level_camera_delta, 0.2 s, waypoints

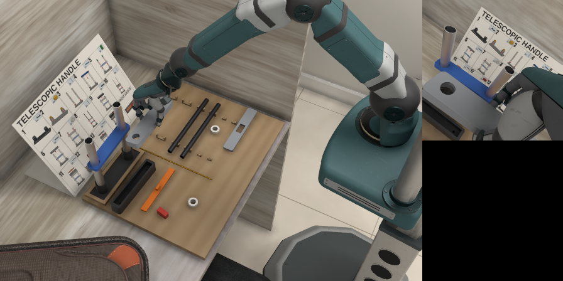R -162 1187 1004, 2 98 -20, -88 11 46, 23, tips 15 20 124, 15 71 125, 6 45 63. Base. Camera 1456, 0 79 62, 100 -1 0

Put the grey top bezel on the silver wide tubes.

R453467496499498499485t501514497i502487497m500500500 B500500500
